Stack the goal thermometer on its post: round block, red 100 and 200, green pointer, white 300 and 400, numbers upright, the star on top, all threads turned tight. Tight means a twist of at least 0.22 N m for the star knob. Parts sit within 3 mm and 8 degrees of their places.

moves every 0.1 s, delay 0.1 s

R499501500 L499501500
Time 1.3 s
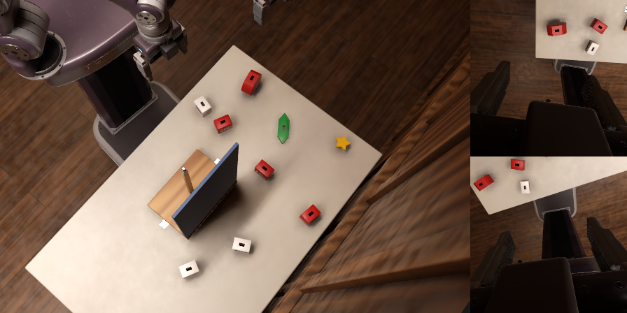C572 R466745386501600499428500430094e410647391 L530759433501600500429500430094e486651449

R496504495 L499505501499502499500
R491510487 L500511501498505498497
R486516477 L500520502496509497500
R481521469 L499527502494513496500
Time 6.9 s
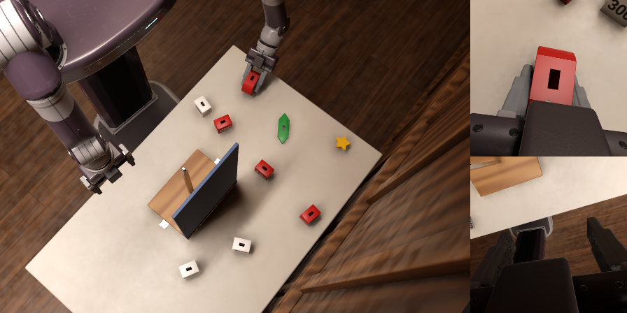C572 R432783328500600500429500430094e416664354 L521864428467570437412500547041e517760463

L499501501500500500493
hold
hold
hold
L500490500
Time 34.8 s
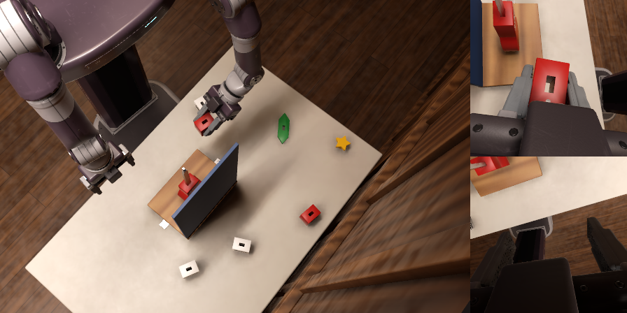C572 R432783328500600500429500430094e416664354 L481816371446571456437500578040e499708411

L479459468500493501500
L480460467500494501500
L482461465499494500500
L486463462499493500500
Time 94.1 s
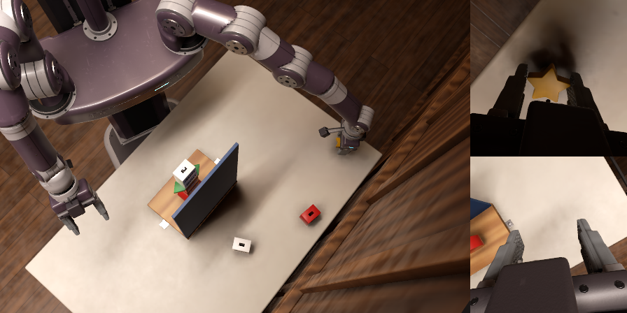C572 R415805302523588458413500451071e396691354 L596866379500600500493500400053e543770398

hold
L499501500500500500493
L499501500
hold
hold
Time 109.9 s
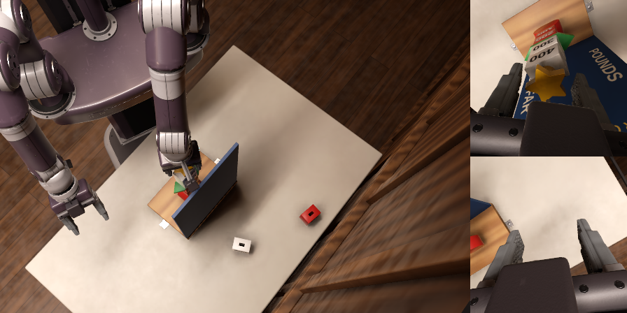C572 R415805302523588458413500451071e396691353 L473797338500600499597500524065e473687381

L499500500500466500500
L500501500500450500500
L501501501500445500500
L500501501500445499500
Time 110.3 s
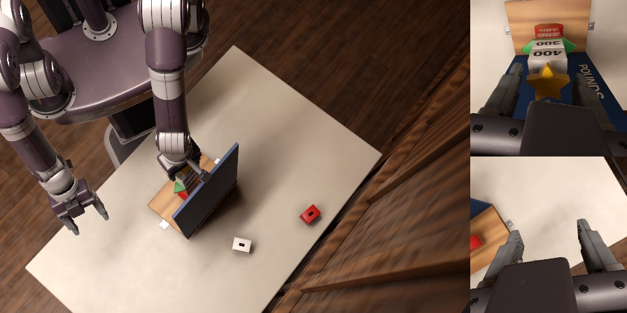C572 R415805302523588458413500451071e396691353 L473797338500600499573501568065e473687381

L500501501500444499500
L500501500500444500500
L500501500500444500500
L500501500500444500500
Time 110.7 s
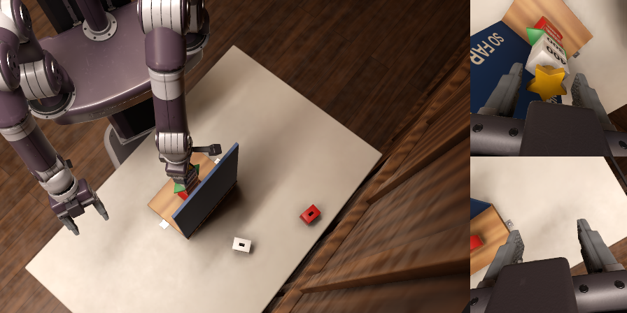C572 R415805302523588458413500451071e396691353 L473797338500600500491500600065e473687381

L500501501499444500500
L500500501499444500500
L500501501500445500500
L500501500500445500500
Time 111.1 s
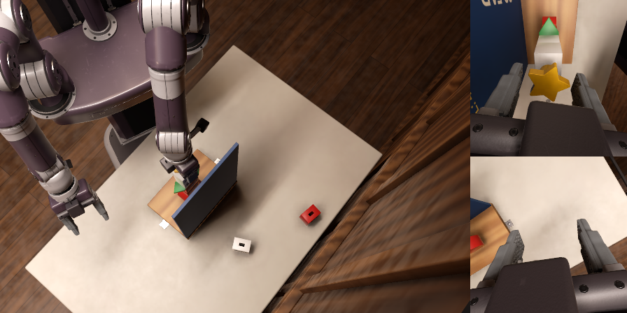C572 R415805302523588458413500451071e396691353 L473797338500600499422501562065e473687381

L500501500500444500500
L500501500500444500500
L500501501500444500500
L500501501500444500500
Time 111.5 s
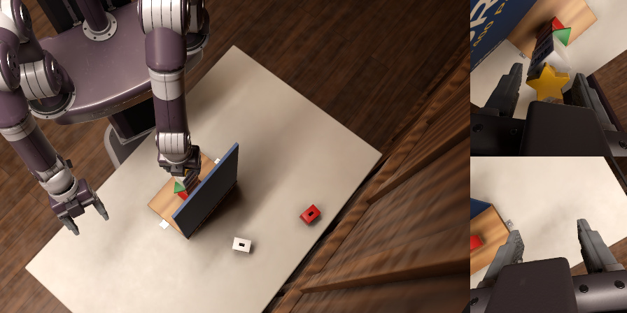C572 R415805302523588458413500451071e396691353 L473797338500600499401500486065e473687381

L500500501500444500500
L500501500500445500500
L500501500500445499500
L500501500500444499500
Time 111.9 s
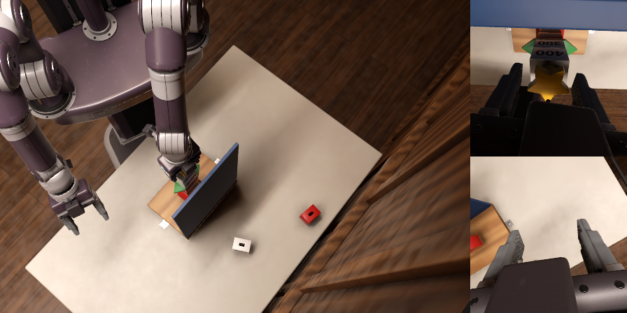C572 R415805302523588458413500451071e396691353 L473797338500600500441500419065e473687381

L500501501499444500500
L500501501499444500500
L500501501499444500500
L500500500500444500500
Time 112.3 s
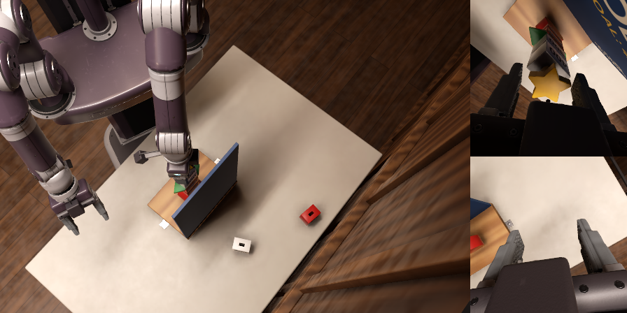C572 R415805302523588458413500451071e396691353 L473797338500600499518499402065e473687381

L500501500500444500500
L500501500500445499500
L500501501499444499500
L500500501499456500500
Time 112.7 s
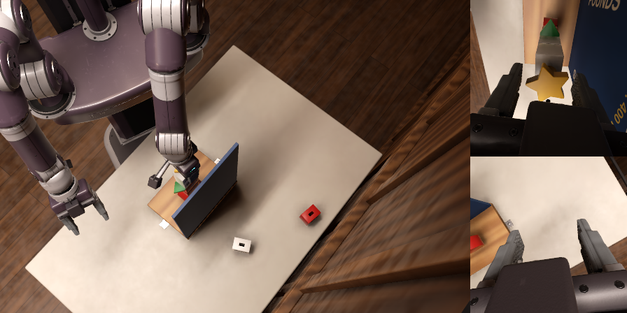C572 R415805302523588458413500451071e396691353 L473797338501600500584499445065e473687381

L500501501500478500500
hold
L500501500500500500500
L500501500500500500478
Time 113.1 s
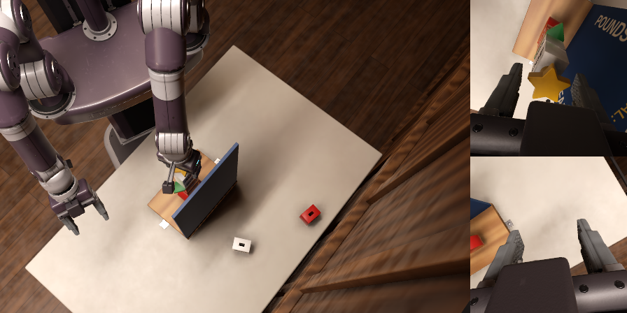C572 R415805302523588458413500451071e396691353 L473797338500600500593500463065e473687381

hold
L500501501
hold
L500501501500513500500
L500501501500534500500
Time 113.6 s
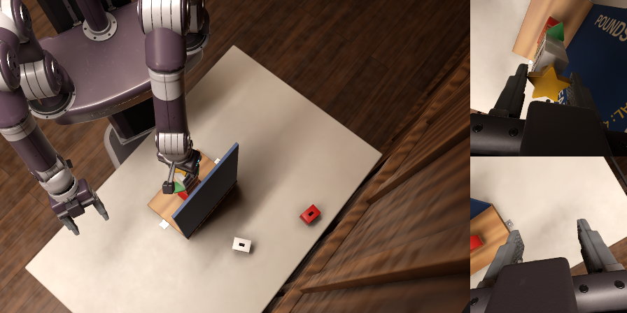C572 R415805302523588458413500451071e396691353 L473797338500600500593500463052e473687381

L500501501500550500500
L500501501500555500500
L500501501500556500500
L500501501500556500500
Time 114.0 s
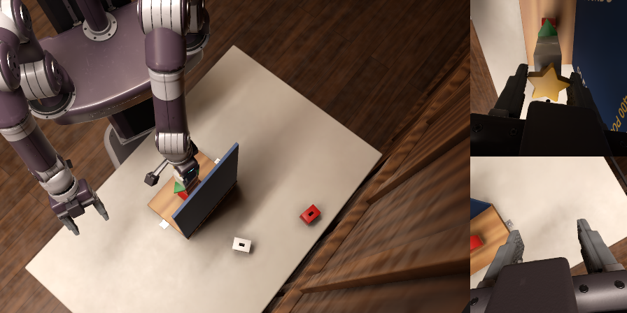C572 R415805302523588458413500451071e396691353 L473797337501600499546499411052e473687381

L500501501501556500500
L500501501501556500500
L500501501501556500500
L500501501501556500500
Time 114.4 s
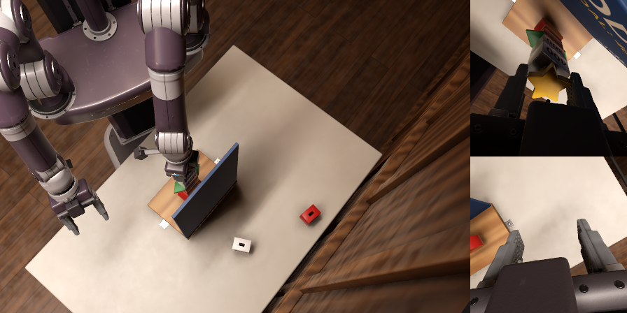C572 R415805302523588458413500451071e396691353 L473797337500600499467499406052e473687381

L500501501501555500500
L500501501501556500500
L500501501501556500500
L500501501501556500500
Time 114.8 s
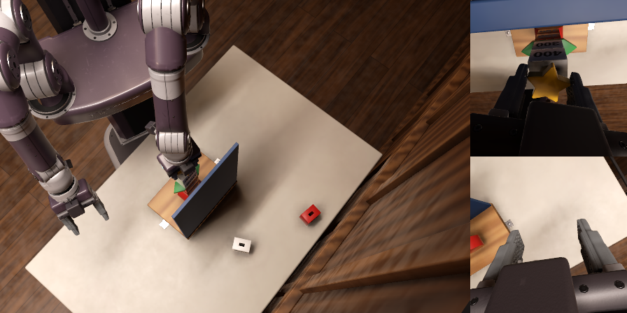C572 R415805302523588458413500451071e396691353 L473797337500600498409499459052e473687381

L500501501501556499500
L500501501501555499500
L500501501501556499500
L501501501501556499500
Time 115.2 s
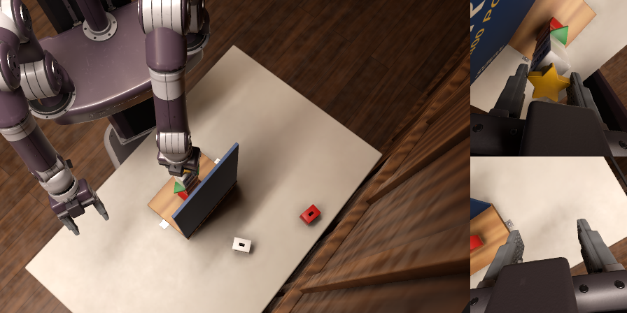C572 R415805302523588458413500451071e396691353 L473797337500600499407500537052e473687381

L501501501501556499500
L501501501500556499500
L500501501500556500500
L500501501500556500500
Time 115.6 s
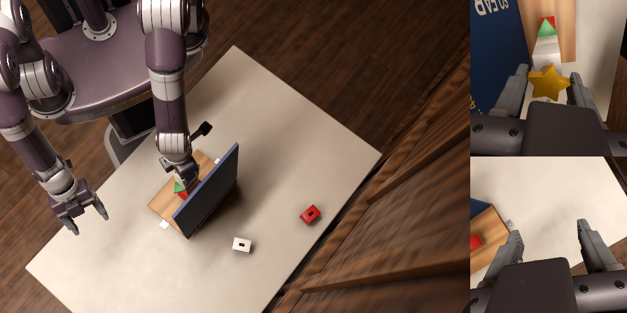C572 R415805302523588458413500451071e396691353 L473797337500600499463501593052e473687381

L500501501500556500500
L500501501500556500500
L500501501501556500500
L500501501501556500500
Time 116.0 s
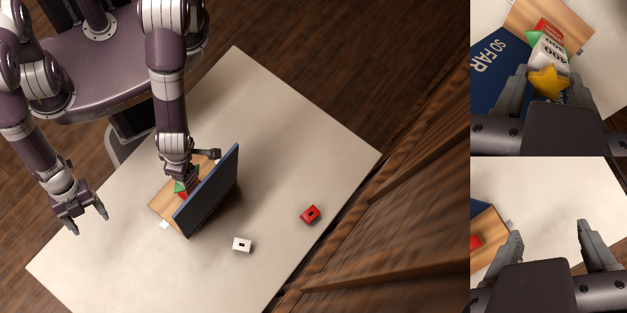C572 R415805302523588458413500451071e396691353 L473797338500600499541501591052e473687381

L500501501501556500500
L500501501501556500500
L500501501501544500500
L500501501501522500500
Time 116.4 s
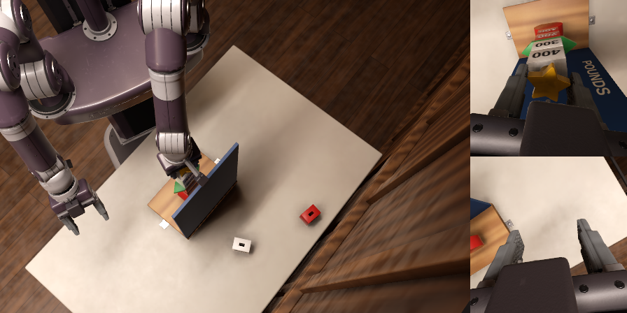C572 R415805302523588458413500451071e396691353 L473797338500600499594500534052e473687381

hold
hold
L500501501500500500513
hold
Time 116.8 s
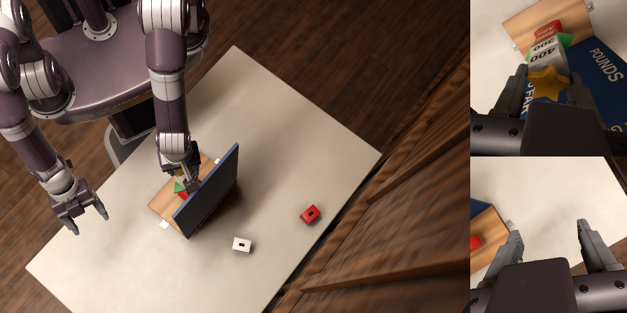C572 R415805302523588458413500451071e396691353 L473797338500600499597500524052e473687381

hold
hold
L500501500500497499500
L500501500500478499500
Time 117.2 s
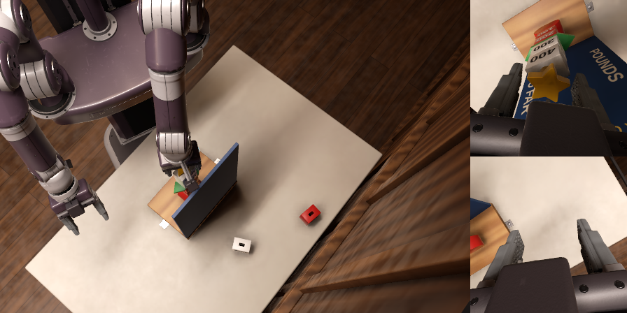C572 R415805302523588458413500451071e396691353 L473797338500600499597500524065e473687381

L500501500500457500500
L501500501500446500500
L501500501500444500500
L500501501500445500500
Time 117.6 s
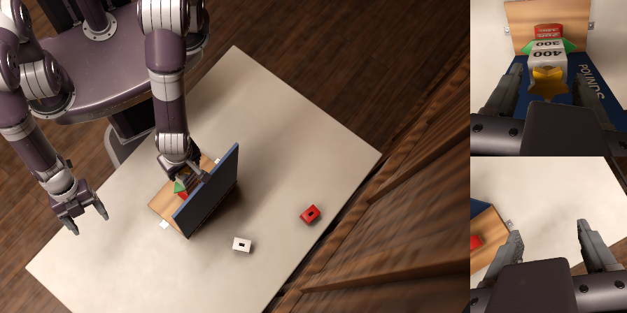C572 R415805302523588458413500451071e396691353 L473797338500600500566500575065e473687381

L500501500500444500500
L500501500500444499500
L500501500500444499500
L500501501499444500500
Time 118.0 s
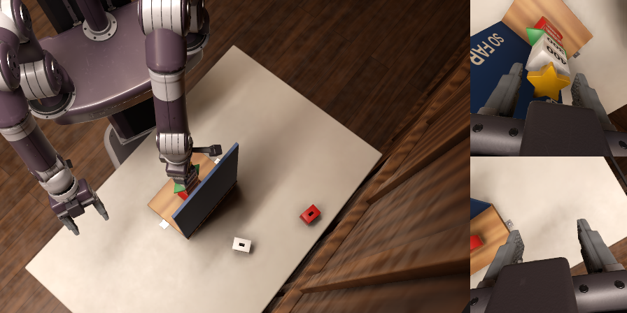C572 R415805302523588458413500451071e396691353 L473797338500600500491500600065e473687381

L500501501499444500500
L500501501500444500500
L500501500500445500500
L500501500500444500500
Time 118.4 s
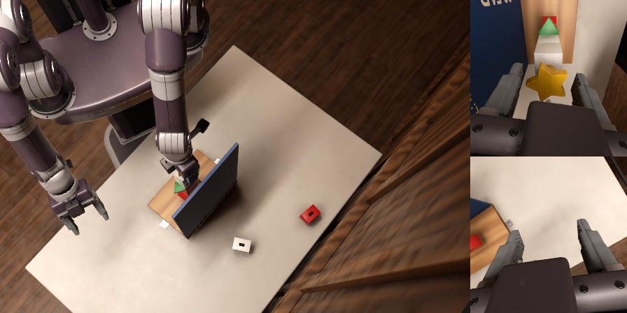C572 R415805302523588458413500451071e396691353 L473797338500600499429501570065e473687381

L500501501500444500500
L500501501500444500500
L500501501500444499500
L500501500500444499500
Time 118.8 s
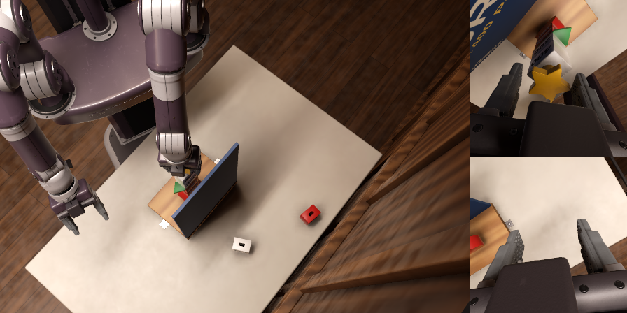C572 R415805302523588458413500451071e396691353 L473797338500600500400500497065e473687381

L500501500499445500500
L500500500499445500500
L500500501499444500500
L500501501500444500500
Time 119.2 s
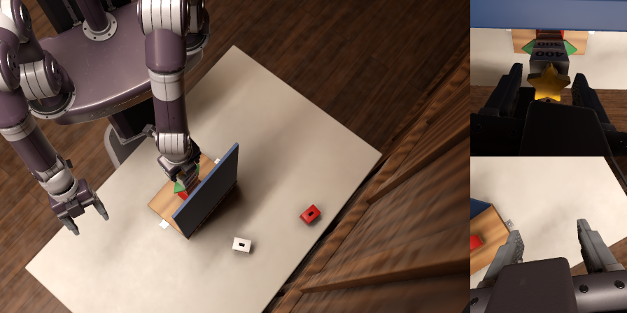C572 R415805302523588458413500451071e396691353 L473797338500600499441500419065e473687381

L500501501500444500500
L500501500500444500500
L500501500499444500500
L500501501499444499500
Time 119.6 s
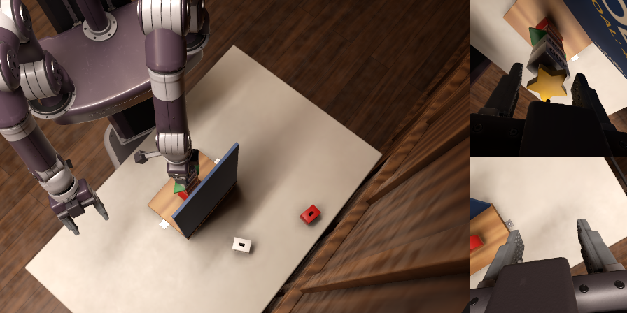C572 R415805302523588458413500451071e396691353 L473797338500600500517500402065e473687381

L500501501500444499500
L500501500500444500500
L500501500499448500500
L500501501499467500500
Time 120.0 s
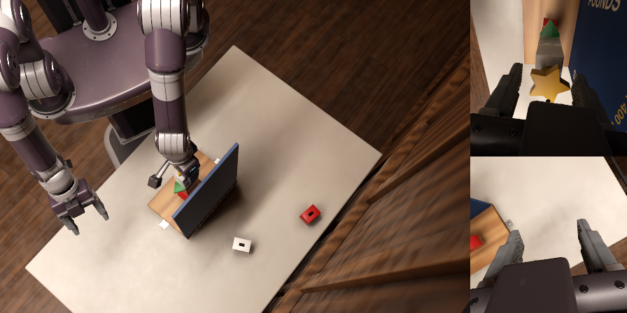C572 R415805302523588458413500451071e396691353 L473797337500600500583500445065e473687381

L500501501500487500500
hold
L500501500500501500478
hold
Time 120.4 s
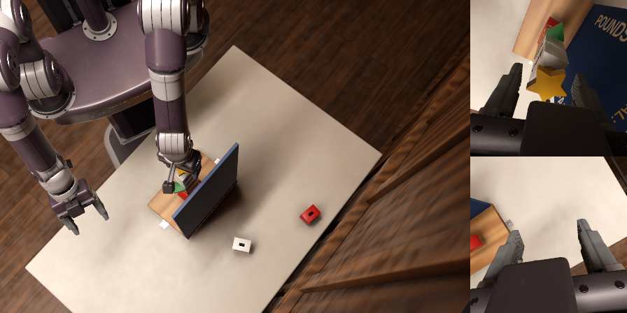C572 R415805302523588458413500451071e396691353 L473797338500600500593500462065e473687381

hold
hold
L500501501500503500500
L500501501500522500500
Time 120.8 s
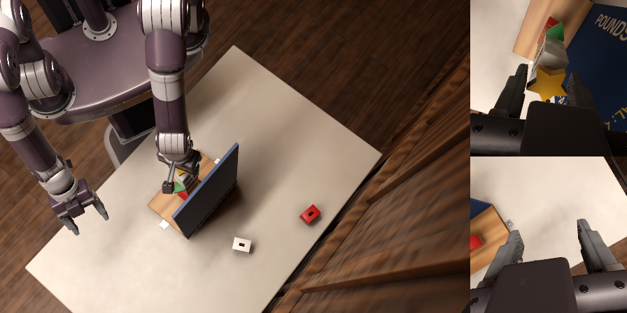C572 R415805302523588458413500451071e396691353 L473797338500600500592500461052e473687381

L500501501500543500500
L500501501500554500500
L500501501500556500500
L500501501500556500500
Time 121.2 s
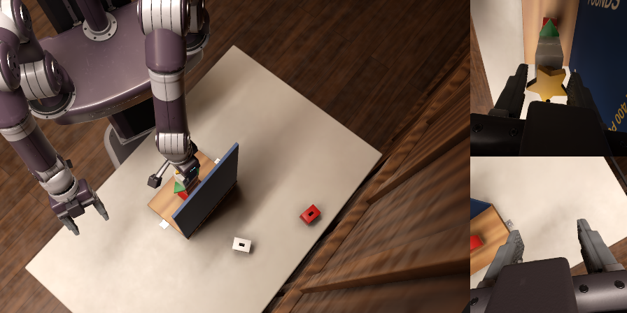C572 R415805302523588458413500451071e396691353 L473797338500600499554499416052e473687381

L500501501501555500500
L500501501501556500500
L500501501501556500500
L500501501501556500500
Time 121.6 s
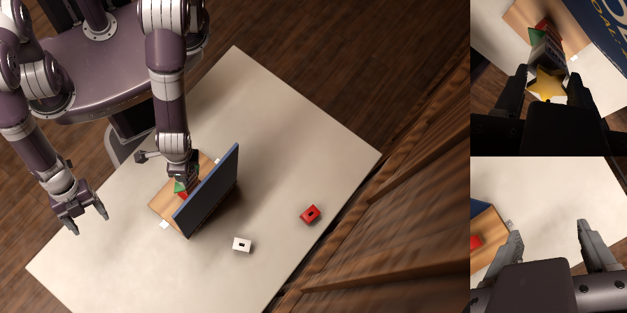C572 R415805302523588458413500451071e396691353 L473797337500600499476499403052e473687381

L500501501501556500500
L500501501501556500500
L500501501501556500500
L500501501501556500500
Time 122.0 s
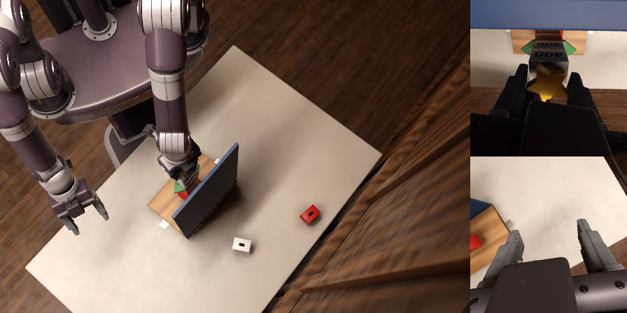C572 R415805302523588458413500451071e396691353 L473797337500600499413499450052e473687381

L500501501501556499500
L500501502501556499500
L500501502501556499500
L500501502501556499500
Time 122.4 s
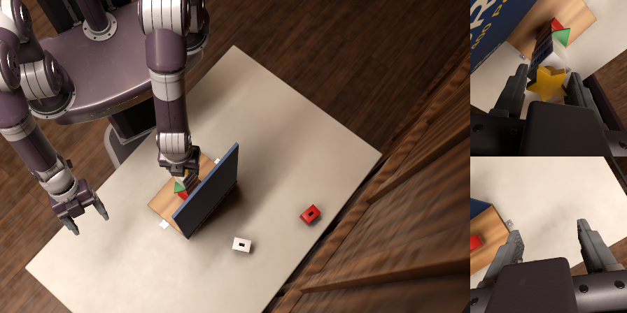C572 R415805302523588458413500451071e396691353 L473797337500600499404500528052e473687381

L500501501501556499500
L501501501501556499500
L501501501500556500500
L501501501500556500500
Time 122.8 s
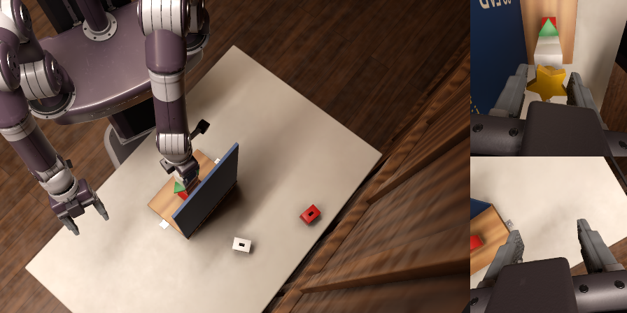C572 R415805302523588458413500451071e396691353 L473797337500600499454501589052e473687380

L501501501500556500500
L501501501500556500500
L501501501500556500500
L501501501501555500500
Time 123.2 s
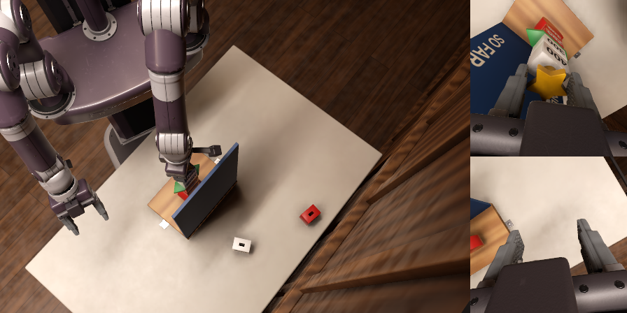C572 R415805302523588458413500451071e396691353 L473798337500600499532501595052e473687380

L501500501501556500500
L501500501501556500500
L501500501501552500500
L501500501500533500500
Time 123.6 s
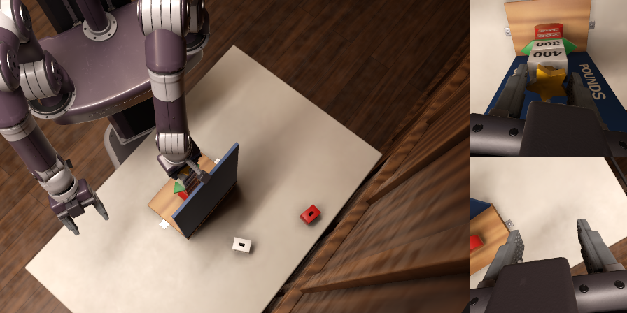C572 R415805302523588458413500451071e396691353 L473798338500600499590500543052e473687380

L500500501500513500500
hold
hold
L500500501500500500513
